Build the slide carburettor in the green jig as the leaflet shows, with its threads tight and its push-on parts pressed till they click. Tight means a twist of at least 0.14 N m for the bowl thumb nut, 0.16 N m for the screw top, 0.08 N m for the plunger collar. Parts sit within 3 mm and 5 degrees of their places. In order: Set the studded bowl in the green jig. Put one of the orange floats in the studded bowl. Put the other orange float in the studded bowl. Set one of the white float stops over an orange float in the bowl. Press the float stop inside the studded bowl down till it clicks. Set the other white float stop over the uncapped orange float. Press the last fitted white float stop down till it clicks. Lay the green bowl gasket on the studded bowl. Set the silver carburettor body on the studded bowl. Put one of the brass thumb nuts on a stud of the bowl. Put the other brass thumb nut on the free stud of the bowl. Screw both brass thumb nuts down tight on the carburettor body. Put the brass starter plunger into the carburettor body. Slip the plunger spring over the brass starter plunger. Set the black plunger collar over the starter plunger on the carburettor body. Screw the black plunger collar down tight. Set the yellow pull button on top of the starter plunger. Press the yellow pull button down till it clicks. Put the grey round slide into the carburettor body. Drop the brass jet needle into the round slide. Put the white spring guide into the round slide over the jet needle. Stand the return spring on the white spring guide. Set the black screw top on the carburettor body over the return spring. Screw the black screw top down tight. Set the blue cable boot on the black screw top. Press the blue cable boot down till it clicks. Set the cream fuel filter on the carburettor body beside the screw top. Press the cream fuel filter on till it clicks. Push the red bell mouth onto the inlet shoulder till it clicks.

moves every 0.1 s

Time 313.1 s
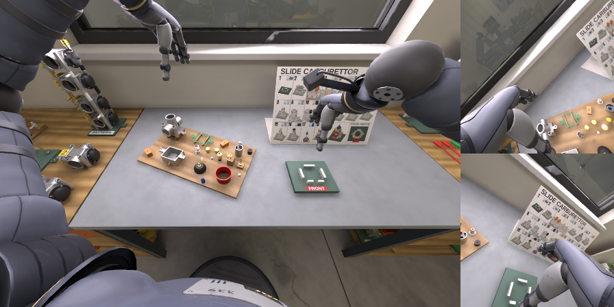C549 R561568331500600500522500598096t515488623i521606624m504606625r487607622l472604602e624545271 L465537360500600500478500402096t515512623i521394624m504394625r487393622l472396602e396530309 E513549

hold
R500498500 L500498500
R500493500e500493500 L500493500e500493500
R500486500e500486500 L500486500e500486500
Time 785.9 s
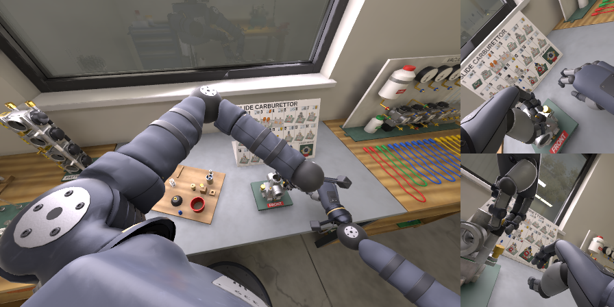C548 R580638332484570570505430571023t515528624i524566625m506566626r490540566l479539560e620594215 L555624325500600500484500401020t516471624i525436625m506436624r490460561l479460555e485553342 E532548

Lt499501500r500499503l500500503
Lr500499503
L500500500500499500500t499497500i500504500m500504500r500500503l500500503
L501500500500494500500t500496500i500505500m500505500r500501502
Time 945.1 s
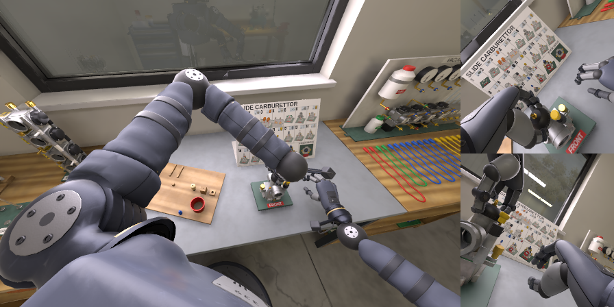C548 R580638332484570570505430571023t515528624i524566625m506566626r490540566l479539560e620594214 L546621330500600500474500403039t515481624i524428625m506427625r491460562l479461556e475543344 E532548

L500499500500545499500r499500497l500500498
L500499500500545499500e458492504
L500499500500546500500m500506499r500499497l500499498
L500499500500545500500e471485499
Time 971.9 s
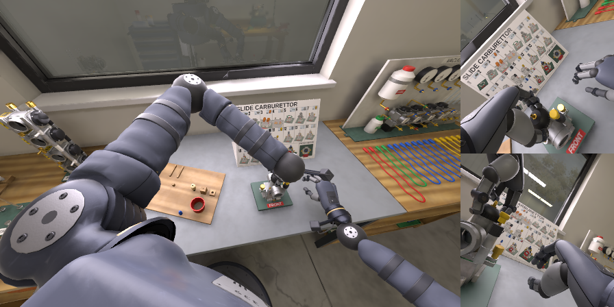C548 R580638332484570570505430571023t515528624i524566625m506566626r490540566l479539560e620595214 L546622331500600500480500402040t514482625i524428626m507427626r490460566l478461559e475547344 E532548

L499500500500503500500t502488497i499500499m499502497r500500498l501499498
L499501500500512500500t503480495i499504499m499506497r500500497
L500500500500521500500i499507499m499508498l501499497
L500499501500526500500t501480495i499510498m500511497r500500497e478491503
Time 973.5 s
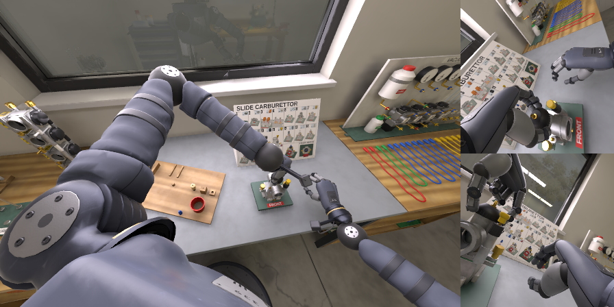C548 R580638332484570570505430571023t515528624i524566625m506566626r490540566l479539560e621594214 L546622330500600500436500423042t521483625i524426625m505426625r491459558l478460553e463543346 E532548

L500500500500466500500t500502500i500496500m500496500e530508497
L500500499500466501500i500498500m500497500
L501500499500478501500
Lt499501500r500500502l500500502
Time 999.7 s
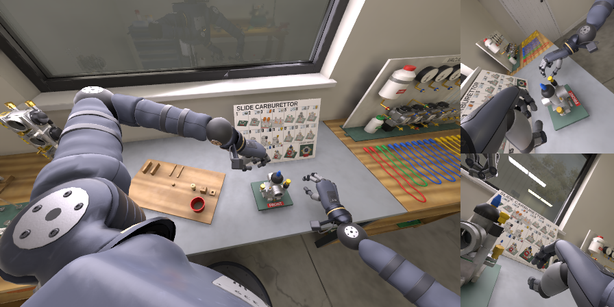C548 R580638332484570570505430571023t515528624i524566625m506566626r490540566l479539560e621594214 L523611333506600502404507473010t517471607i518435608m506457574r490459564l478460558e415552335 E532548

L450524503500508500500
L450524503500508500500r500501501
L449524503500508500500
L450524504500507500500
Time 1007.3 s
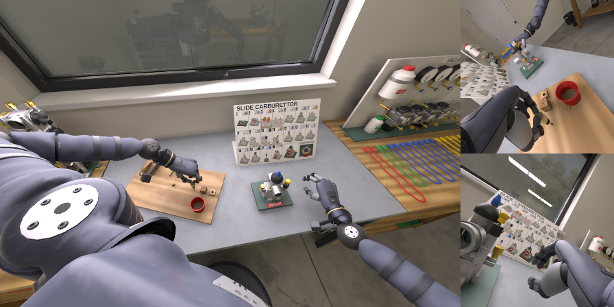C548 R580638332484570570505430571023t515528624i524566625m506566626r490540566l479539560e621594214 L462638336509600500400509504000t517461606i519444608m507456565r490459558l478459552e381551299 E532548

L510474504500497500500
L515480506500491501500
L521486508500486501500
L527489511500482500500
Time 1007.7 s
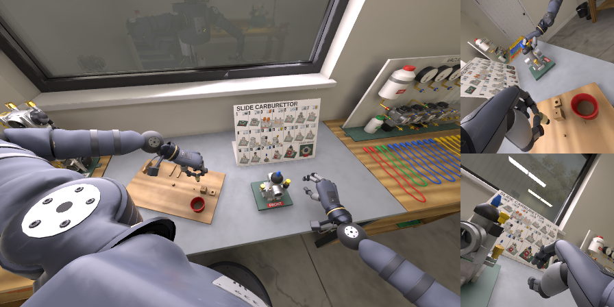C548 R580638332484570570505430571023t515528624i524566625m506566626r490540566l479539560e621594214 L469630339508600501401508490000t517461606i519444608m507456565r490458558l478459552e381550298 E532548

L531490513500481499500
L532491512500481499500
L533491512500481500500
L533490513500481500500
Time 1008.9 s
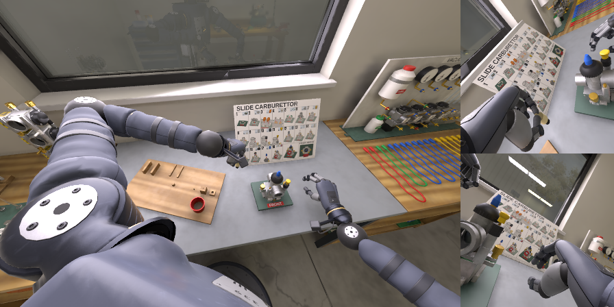C548 R580638332484570570505430571023t515528624i524566625m506566626r490540566l479539560e621594214 L509618346505600507442509419000t517461606i519444608m507456565r490458558l478459552e411556333 E532548

L529491485500480500500
L529491481500480500500e561506525
L528490479500480500500e565502521
L528490478500480500500
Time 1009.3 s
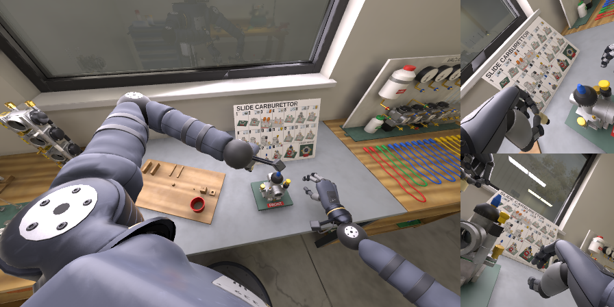C548 R580638332484570570505430571023t515528624i524566625m506566626r490540566l479539560e620594214 L522614338503600508468509406000t517461606i519444608m507456565r490458558l478459552e436558344 E532548

L528490478500481501500
L528491477500481501500e569500504
L526492479500481500500e565490499
L522494482500481500500e555488496
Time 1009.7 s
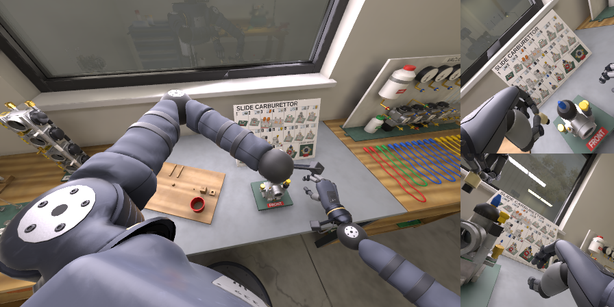C548 R580638332484570570505430571023t515528624i524566625m506566626r490540566l479539560e620594214 L533610329501600509496509400000t517461606i519444608m507456565r490458558l478459552e463558346 E532548

L517501486500484501500e544489494
L514513488500491501500e535489493
L510520491500497500500e526490493
L505520496e514491496
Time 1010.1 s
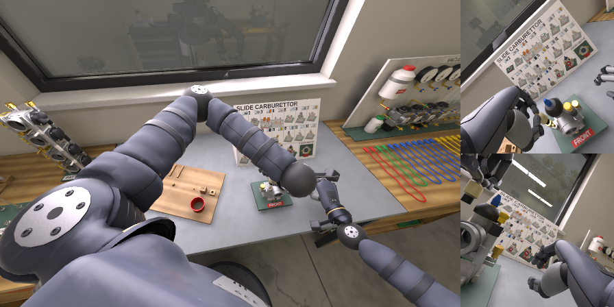C548 R580638332484570570505430571023t515528624i524566625m506566626r490540566l479539560e620594214 L538616324499600509507509401000t517461606i519444608m507456565r490458558l478459552e479553343 E532548

L501514499500500500500e507494498
L500506500e502496500
L499502500e499498501
L500500500
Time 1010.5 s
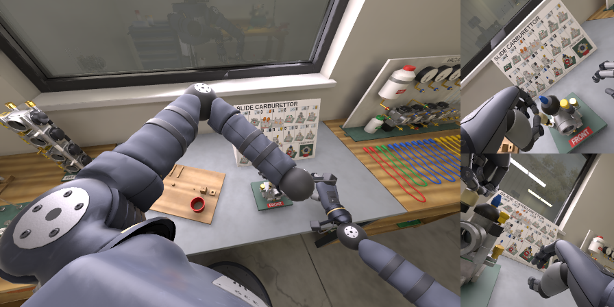C548 R580638332484570570505430571023t515528624i524566625m506566626r490540566l479539560e620595214 L538619324499600509508509401000t517461606i519444608m507456565r490458558l478459552e481552343 E532548

hold
L500500499
L499502498501500500500e504496499
L499504498502500499500e506494498
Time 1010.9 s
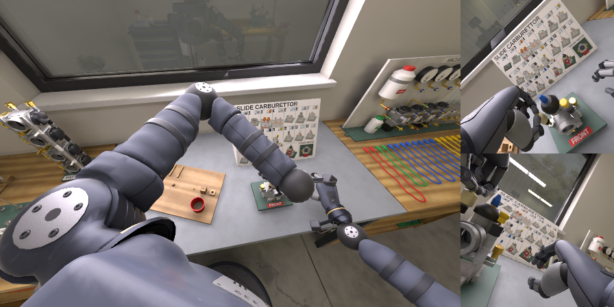C548 R580638332484570570505430571023t515528624i524566625m506566626r490540566l479539560e620595214 L538619324499600510508510401000t517461606i519444608m507456565r490458558l478459552e482551343 E532548

L500505499e505495498
L500506500501500500500e504496499
L500507500e505499498
L500506500
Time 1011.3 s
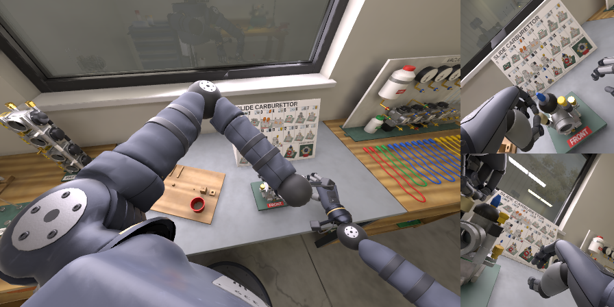C548 R580638332484570570505430571023t515528624i524566625m506566626r490540566l479539560e620595214 L538622324499599512508512401000t517461606i519444608m507456565r490458558l478459552e484550342 E532548

hold
hold
hold
Lt500498499i500502499
Lt500499500i500501500
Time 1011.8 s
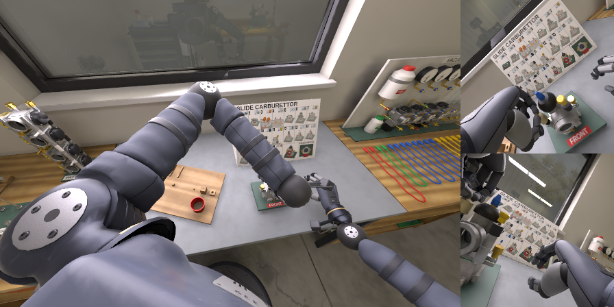C548 R580638332484570570505430571023t515528624i524566625m506566626r490540566l479539560e620595214 L538623324499599511508512401000t517461606i519444608m507456565r490458558l478459552e484550342 E532548

Lt500501500i500499500
Lt500503500i500497500
Lt500505500i500496499
Lt500506500i499495499m500500502r500500502l500501501
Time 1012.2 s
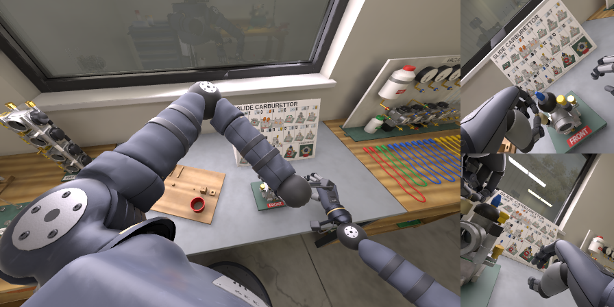C548 R580638332484570570505430571023t515528624i524566625m506566626r490540566l479539560e620595214 L538622324499599512508512401000t517463606i519442608m507456565r490458558l478459552e484550342 E532548

Lm500501505r500502503
Lm500501507r500503504l501502503
Lm500500506r500502503l501502504
Lm500500504r500500502l501501505
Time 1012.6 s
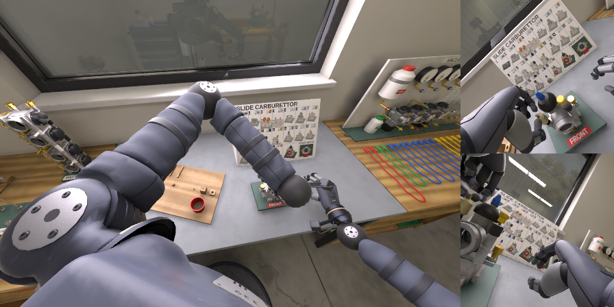C548 R580638332484570570505430571023t515528624i524566625m506566626r490540566l479539560e620595214 L538622324499599512508512401006t517468606i518437607m507457571r490461562l479461555e484550342 E532548

L500498500r500500502
L500494500499500500500m499500502r500500502l500500503e501491499
L500491500498500500500r500500502e499484500
L500491501495500500500e493485502
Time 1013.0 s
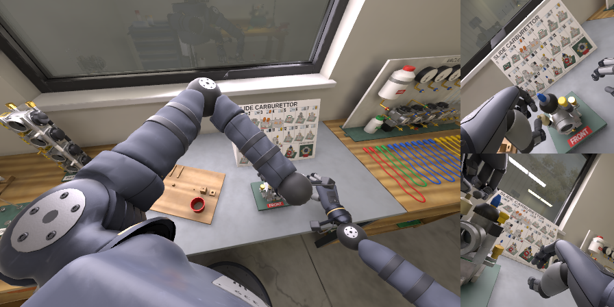C548 R580638332484570570505430571023t515528624i524566625m506566626r490540566l479539560e620595214 L538621324499599511508511401006t517468606i518437608m506457574r490461564l479461559e484547342 E532548

L499493501495500500500r500499501e492489502
L500496501r500499501
L500499500499500500500
hold
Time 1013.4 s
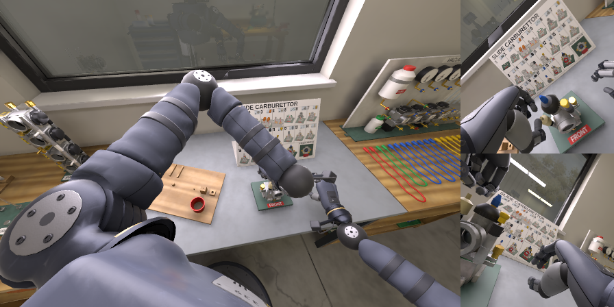C548 R580638332484570570505430571023t515528624i524566625m506566626r490540566l479539560e620594214 L538618324499600506508506400006t517468606i518437608m506457574r490460566l479461559e482544342 E532548

L500500500
Lt500496500i500505500
hold
hold
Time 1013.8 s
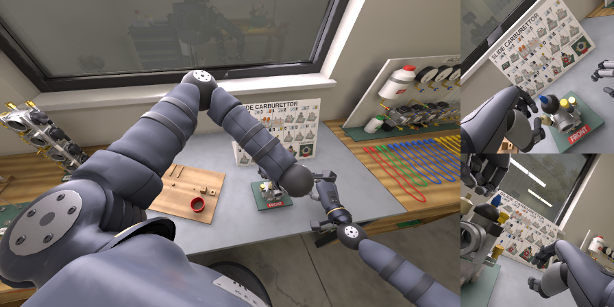C548 R580638332484570570505430571023t515528624i524566625m506566626r490540566l479539560e620594214 L538618324499600505508505400001t517465606i518441608m506457574r490460566l479461559e482544342 E532548

Lt500498501i500505500
Li500505500
Lt500499500i500505500
Lt501498500i501505500
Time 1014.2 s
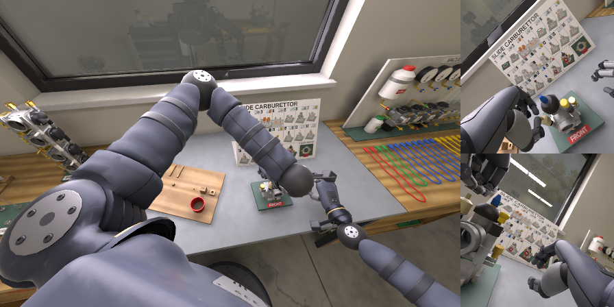C548 R580638332484570570505430571023t515528624i524566625m506566626r490540566l479539560e620594214 L538618324499600505508505400000t517463606i519445608m506457574r490460566l479461559e482544342 E532548

Lt500497500
Lt500497500
Lt500496500
Lt500498499i500501499
Lt500498498i500504498m500500499
Lm500500497r500499498l500499498
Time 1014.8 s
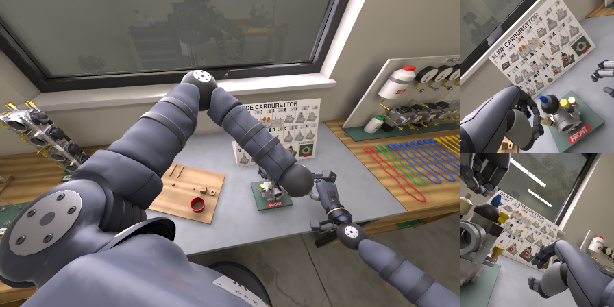C548 R580638332484570570505430571023t515528624i524566625m506566626r490540566l479539560e620595214 L538618324499600505508505400000t517460607i519448608m506457574r490460566l479461559e482544342 E532548

Lr500500497l501500497
Lm500500497l501500497
L500501500m500500497r500500497l500500498
L500503500
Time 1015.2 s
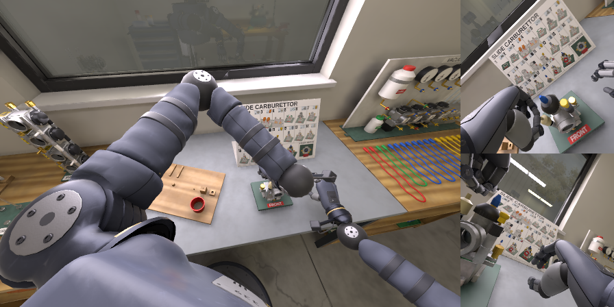C548 R580638332484570570505430571023t515528624i524566625m506566626r490540566l479539560e620595214 L538619324499600505508505400000t517461606i519449608m506457570r490460562l479461556e482544342 E532548

L500505500l500499499
L500505500r500499499
L500505500
L500506500
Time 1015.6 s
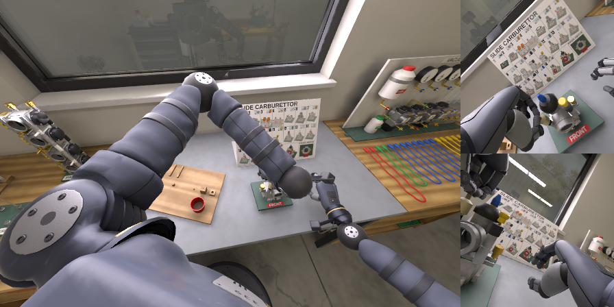C548 R580638332484570570505430571023t515528624i524566625m506566626r490540566l479539560e620594214 L538620324499600505508505400000t517461606i519449608m506457569r490459561l479460555e482545342 E532548

L499507499t501497499
L499510499t501494498i501505498m500499499r499500499l500500499
L499512500i501506498m500500497r499499498l500499498
L499514501r500500497
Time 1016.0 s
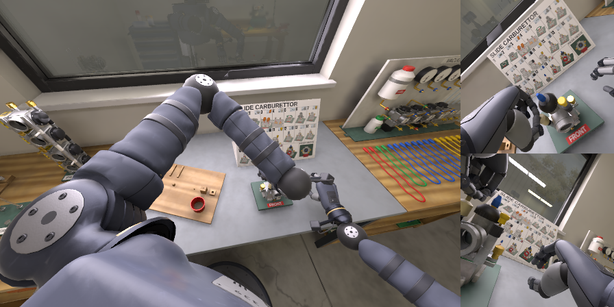C548 R580638333484570570505430571023t515528624i524566625m506566626r490540566l479539560e621595215 L539621324500600506508506400000t517460605i520449606m506456568r490459560l479460555e482546343 E532548

L500516500m500500497r500499497l500499498
L499519500m500500497l500499498
L499520500m500499498r500499498
Lm500499498l500500498
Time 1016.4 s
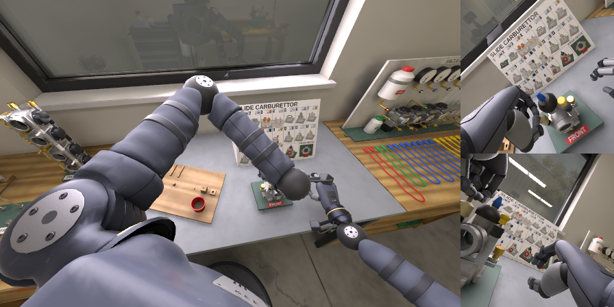C548 R580638333484570570505430571023t515528624i524566625m506566626r490540566l479539560e621595215 L539622325501600507508507401000t517461603i520449605m506456564r490458557l478458552e483547344 E532548

L499517501i501506500r500499499
L499510501
L500503500e501497500
L500497500e502493499
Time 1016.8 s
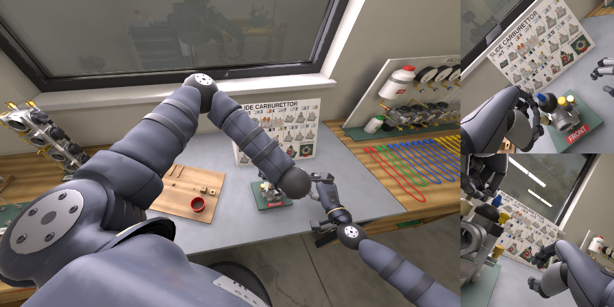C548 R580638332484570570505430571023t515528624i524566625m506566626r490540566l479539560e621594214 L539621324500600505508505400000t517460605i521450606m506455563r490457556l478458551e482546343 E532548

L500493500
L500491500t501494497i500505497
L499491499t501493497
hold
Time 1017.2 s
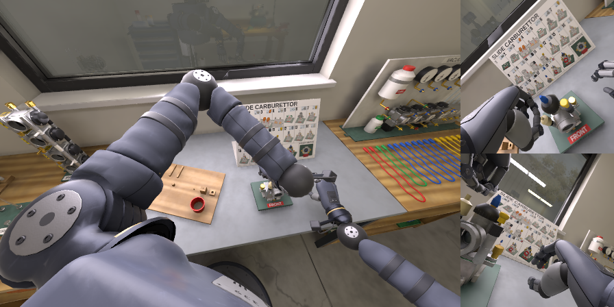C548 R580638332484570570505430571023t515528624i524566625m506566626r490540566l479539560e620595214 L538618324500600505508505400000t517460606i520450607m506455563r490457556l478459551e482544342 E532548

hold
hold
L500496501
L500493500
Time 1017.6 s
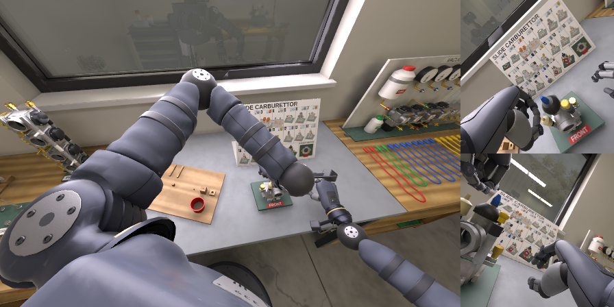C548 R580638332484570570505430571023t515528624i524566625m506566626r490540566l479539560e620595214 L538617324499600505508505400000t517460606i520450607m506455563r490457556l478459551e481543342 E532548

L500494500t501499499i500501499r500500499
Lm500500502r500501501l501500502
Li500501499m500501503r500501503l501501503
Lm500501504
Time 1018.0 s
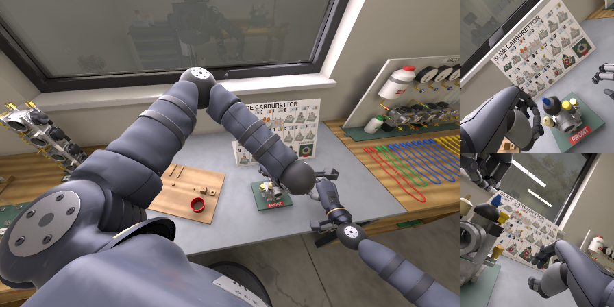C548 R580638332484570570505430571023t515528624i524566625m506566626r490540566l479539560e620595214 L538616324499600505508505400000t517460606i519449607m506456565r490458558l479459553e481542342 E532548

Li500501500
Lt500502503i499495506m500501505r500500501
Lt500515514i497478517m499501521r500501502l500500501
Lt498535518i499461518m498477548r500502503l500500502
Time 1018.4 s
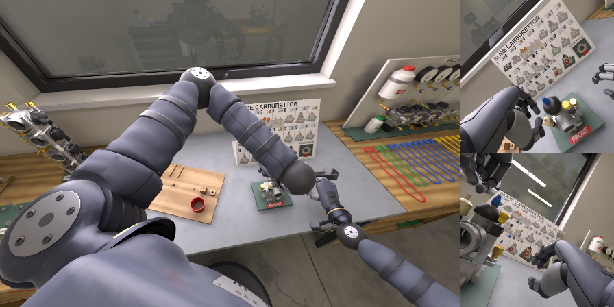C548 R580638332484570570505430571023t515528624i524566625m506566626r490540566l479539560e620595214 L538616324499600505508505400006t517469615i517435621m506459580r490459560l478460554e481542342 E532548

Lt498543514i504456510m498451553r500501505
Lt500537504i504469500m500445535r500501505
Lt500519499i505486498m502462511r500500504l500500502
Lt499509498i503493498m502480500
